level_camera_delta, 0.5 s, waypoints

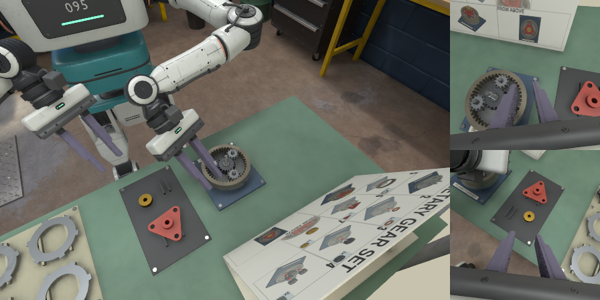R -288 473 325, 42 86 -28, -55 0 -84, 40. L -45 526 299, 52 77 -36, -58 1 -81, 31. Camera 591, -2 81 59, 100 2 0

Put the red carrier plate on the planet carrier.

R500500500 L456478460505538503511
